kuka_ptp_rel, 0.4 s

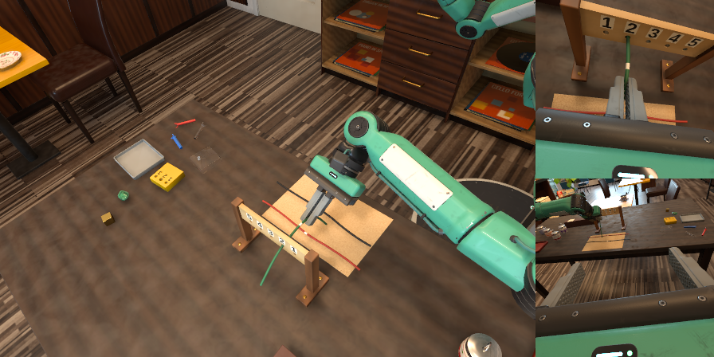R joints 48 16 -17 98 -79 82 -39, 593 -35 1090, -7 98 -18, 100 7 0, 110. L joints -49 68 47 127 -152 98 100, 369 668 901, 17 72 -67, 98 -14 11, 4. Torso joints 554. Camera 127 997 1511, 47 -45 -76, -78 -62 -11

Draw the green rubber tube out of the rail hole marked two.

L: PTP_REL {A1 1.45, A2 1.30, A3 0.12, A4 3.92, A5 5.87, A6 3.95, A7 3.46}
L: GRIP(33.8)
